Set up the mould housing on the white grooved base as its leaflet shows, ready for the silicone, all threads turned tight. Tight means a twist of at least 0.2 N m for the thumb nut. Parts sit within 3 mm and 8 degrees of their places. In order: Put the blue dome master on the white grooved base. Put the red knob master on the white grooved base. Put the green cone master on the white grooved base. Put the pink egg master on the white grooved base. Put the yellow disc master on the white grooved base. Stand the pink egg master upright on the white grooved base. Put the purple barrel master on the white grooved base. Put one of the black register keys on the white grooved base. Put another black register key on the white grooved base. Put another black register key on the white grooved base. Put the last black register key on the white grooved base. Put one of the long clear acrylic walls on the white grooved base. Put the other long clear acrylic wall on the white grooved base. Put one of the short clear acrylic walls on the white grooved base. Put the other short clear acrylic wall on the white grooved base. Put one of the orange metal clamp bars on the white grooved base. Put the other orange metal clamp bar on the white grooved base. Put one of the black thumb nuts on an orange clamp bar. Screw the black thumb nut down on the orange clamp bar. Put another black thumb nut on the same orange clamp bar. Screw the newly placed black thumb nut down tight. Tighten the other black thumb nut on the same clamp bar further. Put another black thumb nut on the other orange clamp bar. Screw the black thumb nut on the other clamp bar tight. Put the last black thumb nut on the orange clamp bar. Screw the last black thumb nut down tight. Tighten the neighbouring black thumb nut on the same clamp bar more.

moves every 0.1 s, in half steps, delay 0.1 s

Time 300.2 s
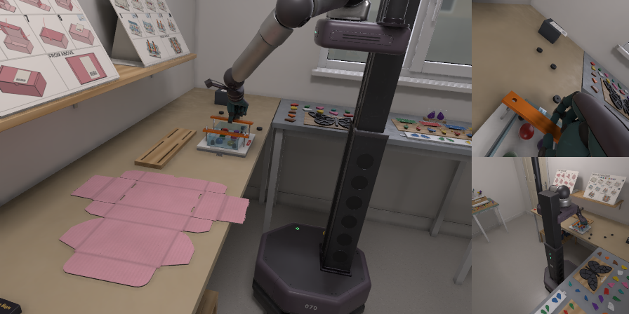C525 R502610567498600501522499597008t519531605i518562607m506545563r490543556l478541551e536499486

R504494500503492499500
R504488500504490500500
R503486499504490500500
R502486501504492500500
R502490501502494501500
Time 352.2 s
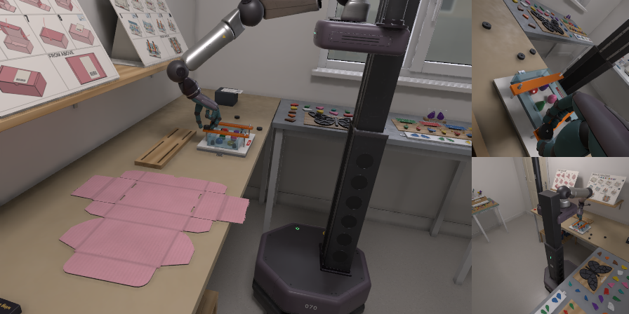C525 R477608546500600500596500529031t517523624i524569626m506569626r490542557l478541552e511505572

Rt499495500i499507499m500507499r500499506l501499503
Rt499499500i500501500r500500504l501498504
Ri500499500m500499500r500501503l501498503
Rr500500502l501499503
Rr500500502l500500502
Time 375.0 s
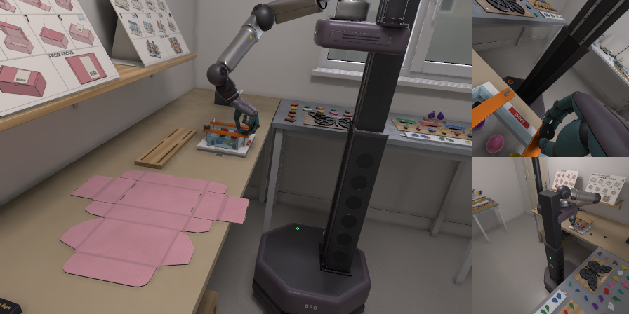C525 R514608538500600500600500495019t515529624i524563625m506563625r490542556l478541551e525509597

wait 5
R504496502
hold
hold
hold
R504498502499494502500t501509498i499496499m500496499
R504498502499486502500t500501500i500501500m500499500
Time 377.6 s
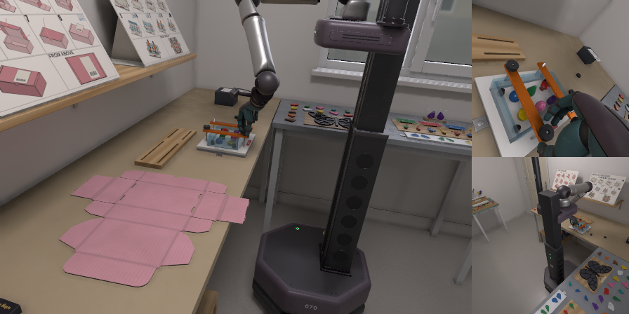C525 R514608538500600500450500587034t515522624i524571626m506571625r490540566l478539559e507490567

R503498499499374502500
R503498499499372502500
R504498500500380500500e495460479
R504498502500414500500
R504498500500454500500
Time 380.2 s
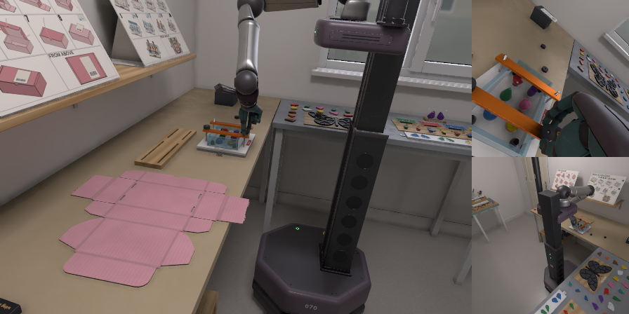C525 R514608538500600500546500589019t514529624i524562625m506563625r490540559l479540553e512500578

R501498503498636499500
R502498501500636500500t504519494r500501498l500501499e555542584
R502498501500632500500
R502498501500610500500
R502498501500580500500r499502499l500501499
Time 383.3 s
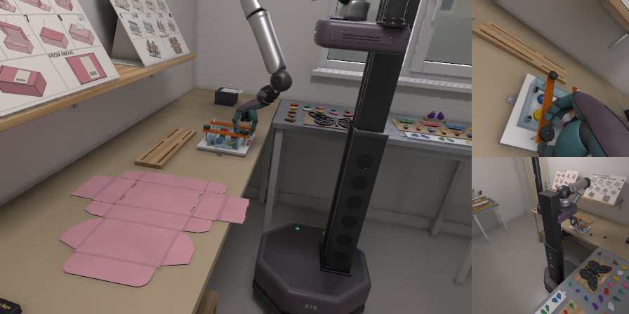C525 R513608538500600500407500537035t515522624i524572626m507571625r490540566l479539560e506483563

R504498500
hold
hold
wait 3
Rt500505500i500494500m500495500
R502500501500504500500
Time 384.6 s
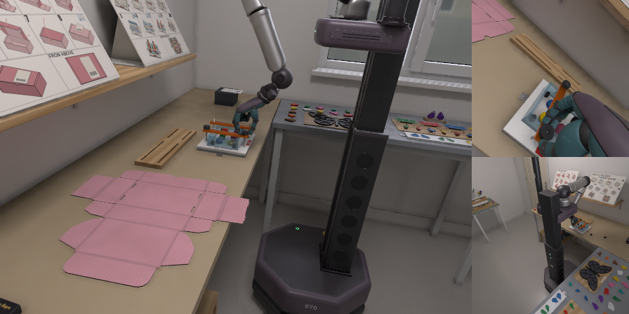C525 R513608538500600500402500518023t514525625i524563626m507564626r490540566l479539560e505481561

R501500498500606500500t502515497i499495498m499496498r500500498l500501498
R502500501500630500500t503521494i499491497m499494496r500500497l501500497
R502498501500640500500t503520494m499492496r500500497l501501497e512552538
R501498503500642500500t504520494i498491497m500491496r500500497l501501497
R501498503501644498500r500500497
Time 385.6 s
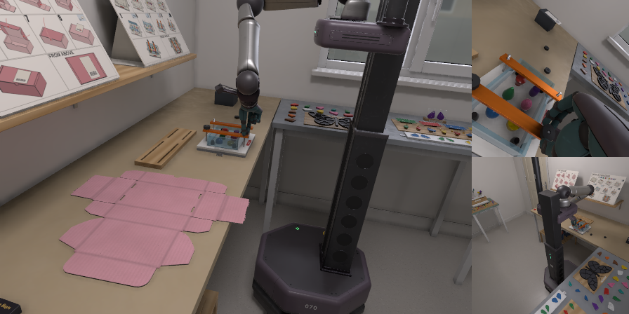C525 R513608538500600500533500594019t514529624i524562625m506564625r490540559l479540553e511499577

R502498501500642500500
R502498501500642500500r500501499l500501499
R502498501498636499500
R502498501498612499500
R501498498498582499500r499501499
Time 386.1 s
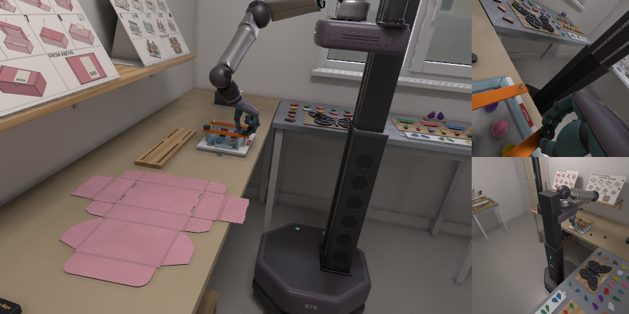C525 R514608538500600500599500512018t514529624i525562626m506564625r490542557l478542551e524509596

R501498498500546500500
hold
hold
hold
hold
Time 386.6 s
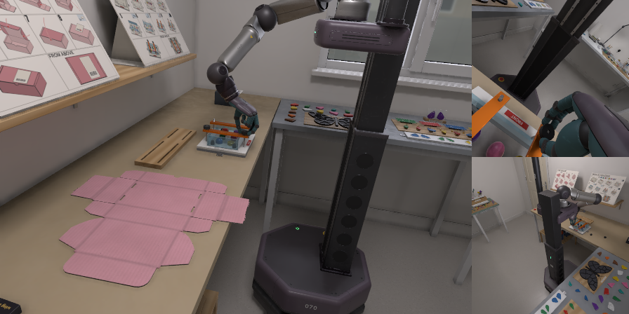C525 R514608538500600500599500484019t515529624i525562626m506564625r490542556l478542551e527510600

R500498500499492502500t502509498i498494498m500495498
R500498500499486502500t499500500i500499500m500499500
R500498500499472502500t500498500i500502500m500502500e487500482
R500500500500458500500t500496500i500504500m500504500
R503500499500426500500t500493499i500509499m500507499r500499502l500499501
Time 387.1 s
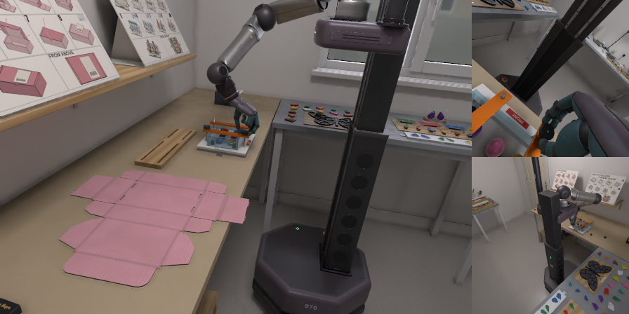C525 R514608538500600500600500492023t515527624i525564626m507566626r490542556l478542551e527510599

R504500502502398501500t500495500i499509499m500507499r501497503l501498505
R503498499500376500500i499505499m500503500r500499506l500499503
R502498501502368501500i499500500r500499504l501498503
R502498501500366500500l501498503e451460422
R502498501500366500500r500500502
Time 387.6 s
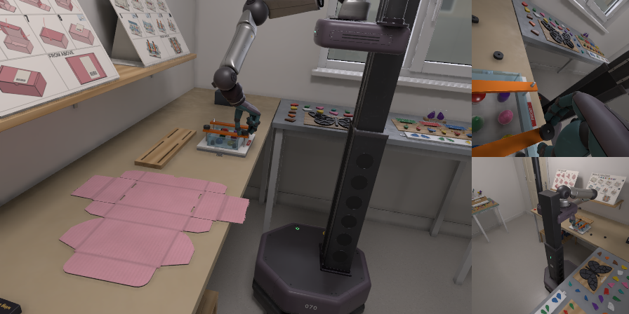C525 R514608538500600500577500564035t515522624i524572625m507572625r490540562l478539556e517505586

R502498501500366500500r500500502l500500502e466460436
R502498501502366501500r500500502l500500502
R502498501501366503500r500500502
R502498501501366503500r500500502l500500501e477450449
R503498499500366500500
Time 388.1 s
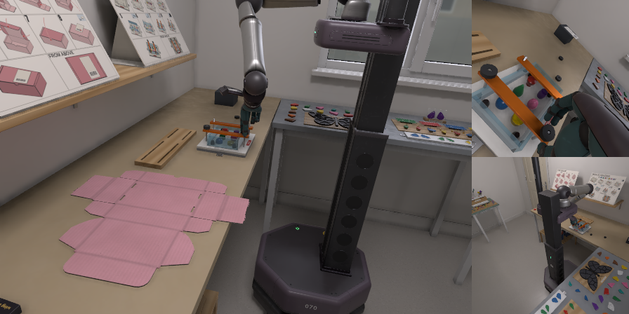C525 R513608538500600500481500598035t515522624i524571625m507572625r490540565l478538559e508493570

R504498500500368500500
R504498502500368500500
R504498502500374500500e492456468
R504498500500410500500
R504498500499452502500
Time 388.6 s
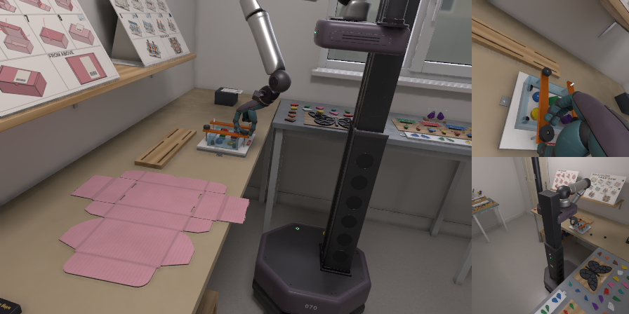C525 R514608538501600500411500545035t515522624i524571625m507572625r490540566l478539559e506484563

R503498499499484502500
hold
hold
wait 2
R502500501500502500500t500505500i500495500m500495500
R502500501500504500500
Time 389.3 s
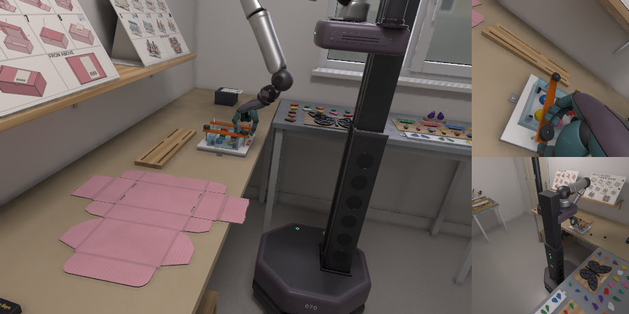C525 R514608538500600500408500539033t515523624i524570625m507571625r490540566l478539559e506483562

R502500501500508500500t500505500i500495500m500495500
R502498501500512500500t500504500i500495500m500495500
R500498500500524500500t500499500i500495500m500495500
R500498500500540500500i500495500m500495500
R500500500499574502500t501505499i500499499m500498499
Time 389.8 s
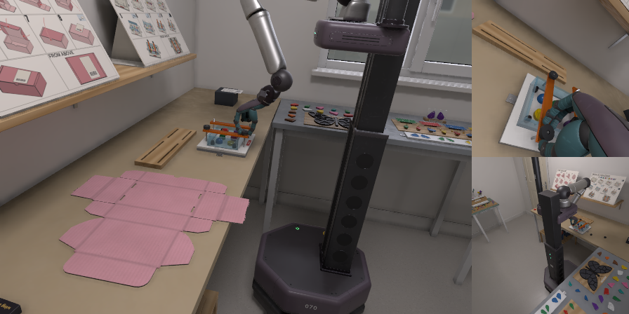C525 R513608538500600500414500550023t514525624i524563626m507564626r490540566l478539559e506484563

R502500501500606500500t502514497i499498499m499496498r500501498l501501499e509540534
R502500501500630500500t502519495i499494498m499492496r500500497l501501497
R501498503498640499500t502518495i499492498m499491496r500500497
R501498503500642500500t502518495i499491497m500490496r500500497l501500497
R501498503498642499500r500500497
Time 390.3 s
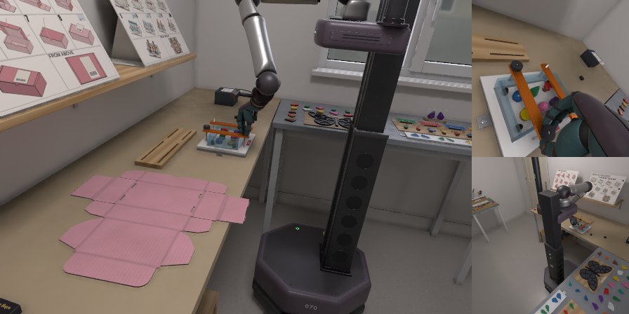C525 R513608538500600500472500596019t514529624i524561625m506564625r490540563l479539556e508491568

R503498504500642500500m500490496r500500497l500501498e529552561
R503498504498642499500t504518495i498493498r500500497l500500498
R504498502498642499500
R502498501498642499500r500501498l500501498e548546580
R502498501500642500500
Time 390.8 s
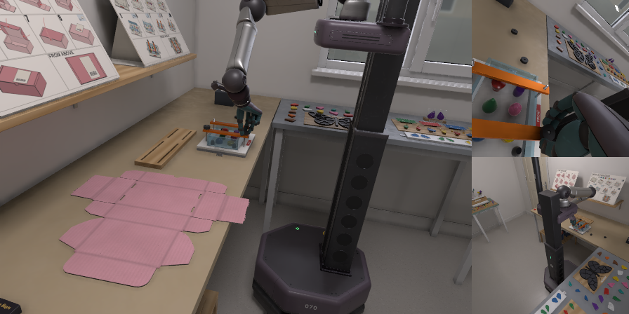C525 R513608538499600500568501574019t514529624i523562625m506564625r490540559l479540553e513502581

R502498501498636499500
R503498499498612499500t502517495i499491497r500501499l500501499
R501498498498580499500
R501498498500544500500
R501498498500520500500r499501499
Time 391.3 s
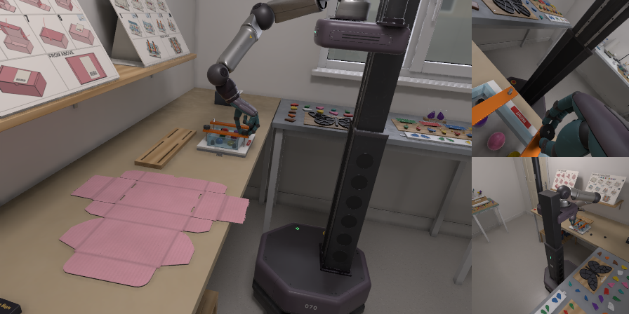C525 R514608539500600500600500498019t515529624i524562625m506564625r490542557l478542551e525509598

hold
hold
hold
R501498498499492502500t501509498i499495499m500495498
R501498498499484502500t500499500i500499500m500499500
R501498498500472500500t500498500i500502500m500502500
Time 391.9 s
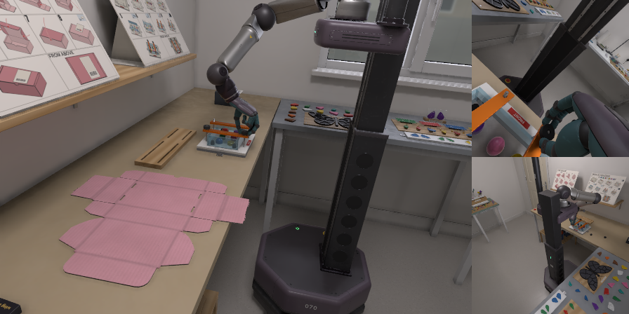C525 R514608538500600500600500496020t515529624i524562625m507564626r490542556l478542551e525509598

R500498500500458500500t500496500i500504500m500504500e478496470
R500500500500426500500t500494500i500508500m500507500r500499502l500499501
R502500501499396502500t500495500i499508500m500506500r501497503l500500503
R504498500501374503500t500498500i499505500m500503500r500499506l500499504
R503498499502366501500i499501500r500499504
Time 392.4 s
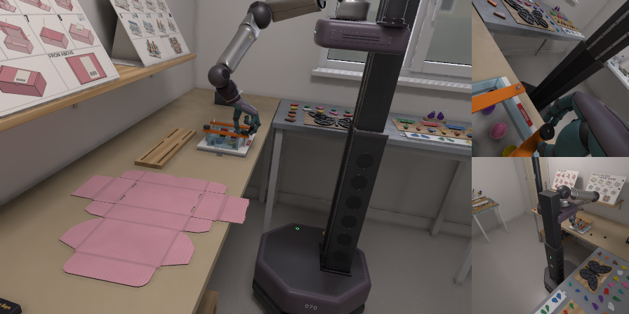C525 R513608538500600499591501541034t515522624i524571626m507572626r490540559l478541553e518505588

R502498501502364501500r500500503l501497504e455458426
R502498501502366501500r500500502l501498503
R502498501502366501500r500500502l501499503
R502498501502366501500r500500502e472454442
R502498501500366500500r500500502
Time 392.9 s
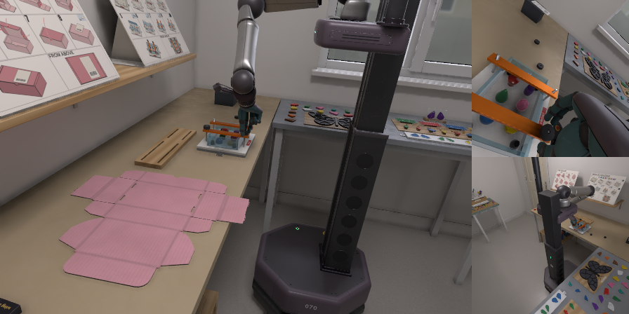C525 R514608538500600499527501596034t515522624i523571626m507572626r490540564l479539558e511498576

R502498501500366500500r500500502l500500501
R502498501500366500500
R502498501499366502500e488452459
R504498500499366502500
R504498500499372502500
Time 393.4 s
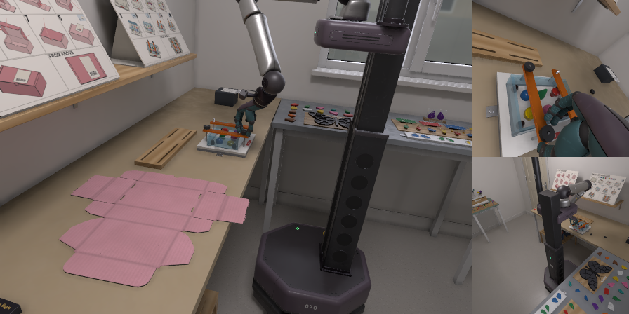C525 R513608538500600500435500576034t515522624i523571626m507572626r490540566l479539560e506487565

R506498501500408500500
R504498500500450500500
hold
hold
hold
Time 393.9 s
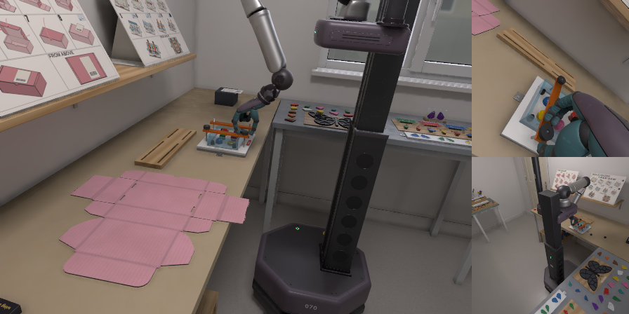C525 R514608538500600500403500526034t515522624i523571626m507572626r490540566l478539560e505481561

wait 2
R502500501500502500500t500505500i500494500m500494500
R502500501500504500500
R502498501500508500500t500505500i500494500m500494500
R502498501499512502500t500504500i500494500m500494500
R500498500499524502500t500499500i500494500m500494500e502510510
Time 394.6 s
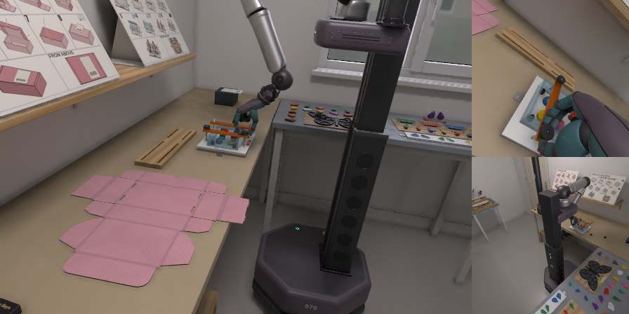C525 R514608538500600500405500530023t515527625i524565626m507565626r490540566l478539560e505482561

R500500500500540500500t500501499i500498499m500498499
R500500500500570500500t501510498i499497499m499496498r500500499l500500499
R503500499500598500500t502518496i499495498m499494497r500500497l501500497
R502498501500618500500t503521494i499492497m499491496e509542534
R501498503500626500500r500500497l501501497
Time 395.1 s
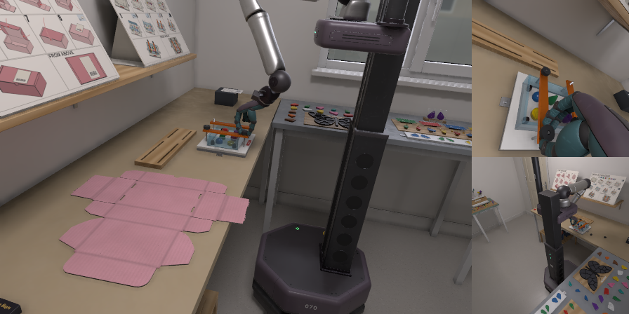C525 R513608538500600499425500566020t514528624i523562625m506563626r490540564l479539558e506485563

R501498503500630500500t504520494i499491497m500489495r500500497l501501497
R501498503500630500500m500490496r500500497
R501498503501630498500r500500497l500500498e522548552
R501498503498628499500
R501498503498628499500r500501497l500500498
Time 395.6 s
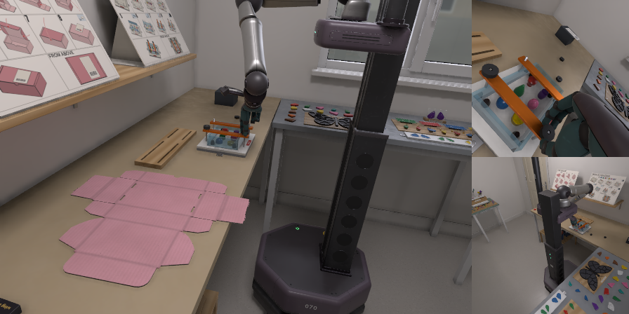C525 R513608538500600500517500599019t513529624i524561625m506563625r490540559l479540554e510497574

R501498503500628500500
R501498503500628500500e539544566
R502498501500628500500t505519494r499501499l500501499
R502498501498628499500
R502498501498624499500
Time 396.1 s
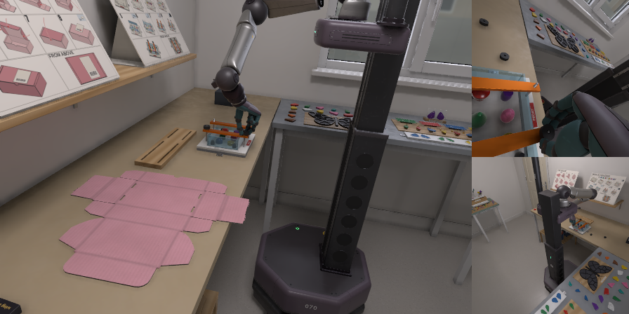C525 R514608538500600500584500554019t514529624i524562625m506563626r490541557l479540552e516504585

R500498500498604499500r500501499l500501499
R500498500500578500500
R500498500500544500500
hold
hold
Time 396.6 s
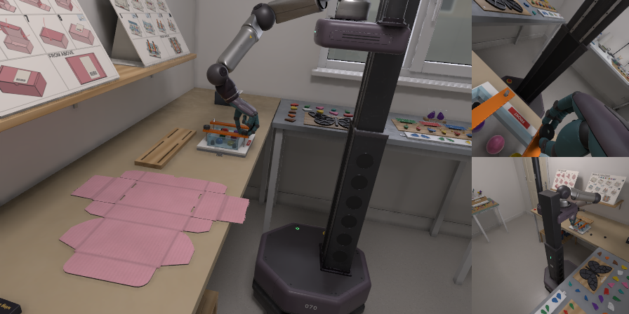C525 R514608538500600500600500495019t515529624i524562625m506563626r490542556l478541551e525509597

hold
R502498501499494502500t502514496i498492498m500492497r500501500
R502498501499488502500t501505499i499497499m500497499
R502498501499474502500t500499500i500501500m500501500r500499500
R500498500500458500500t500497500i500503500m500503500r500499500e478494473
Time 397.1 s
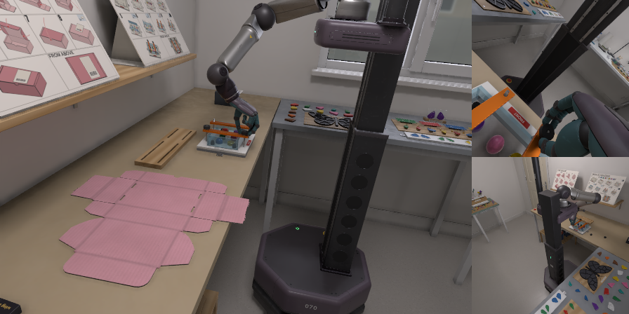C525 R514608538500600499600500498020t515529624i524563626m507564626r490543556l478541551e525509598

R502498501502430501500t500495500i500505500m500505500
R502498501502404501500t500493500i500508500m500507499r500500503l500499504
R503498499502384501500t500496500i500506500m500505499r500499504l500499503
R503498499500376500500i499503500r500499507l501498506
R502498501500372500500i499500500l500500503e458464430
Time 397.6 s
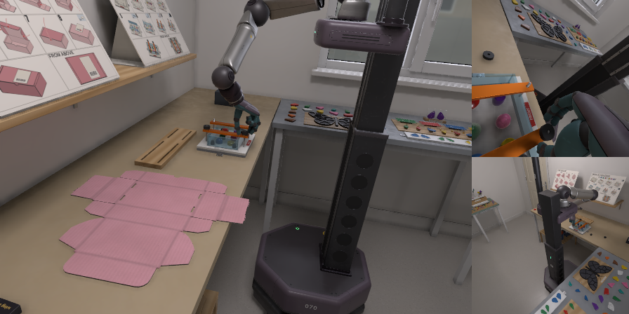C525 R513608538500600500584501554035t515522624i524572626m507572625r490541560l478540554e518505588

R502498501500372500500m500499500r500500504l500500503
R502500501502374501500r500500502l500500502
R502498501502374501500r500500502
R503500499502374501500e475456448
R502498501500374500500l501500501
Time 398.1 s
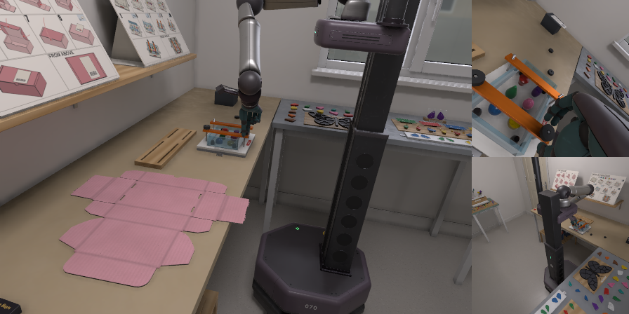C525 R513608538500600500498500600035t515522624i523572626m507571625r490540565l478540558e509495572

R504498502500374500500
R504498502499374502500
R504498500499374502500e488454462
R503498499499374502500
R503498499500374500500
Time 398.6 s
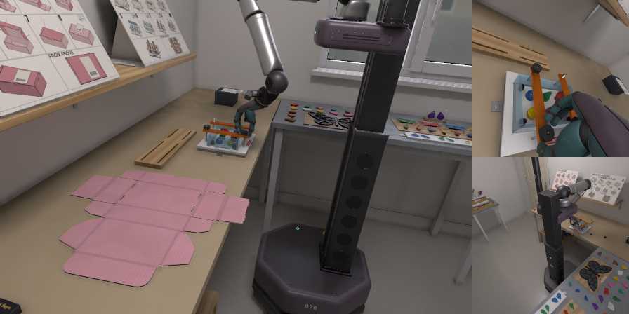C525 R513608538500600500425500567035t515522624i523572626m507571625r490541566l479540559e506487565

R504498502500380500500e494462486
R504498500500414500500
hold
hold
hold
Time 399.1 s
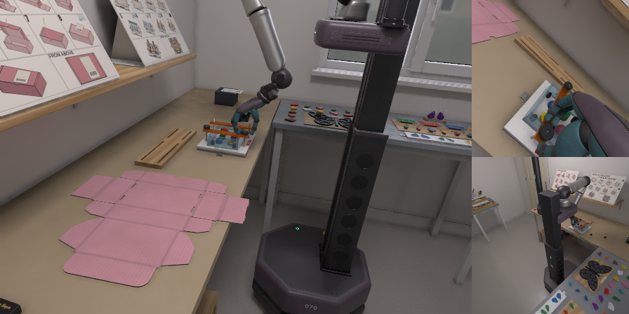C525 R514608538500600500400500508035t515522624i523572626m507571625r490541566l479540559e505480561

R501498503499500502500
hold
hold
hold
R502500501500502500500t500505500i500494500m500495500
R503500499500504500500
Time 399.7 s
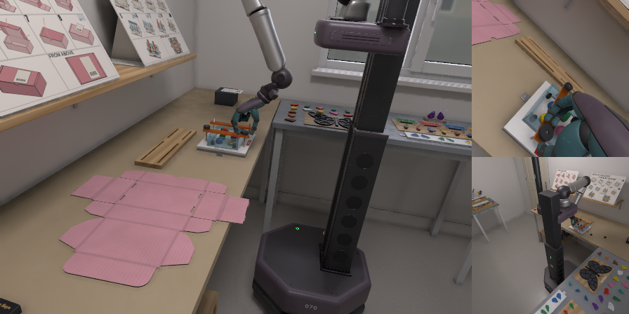C525 R514608538500600500400500507035t515522624i523572626m507571625r490541566l479540559e505480562

R503500499500506500500i500494500m500495500
R502498501500512500500t500504500i500494500m500495500
R502498501500522500500t500504500i500494500m500495500
R502498501500536500500t500499500i500498499m500495500
R502500501500554500500t500507498i499495498m500498499
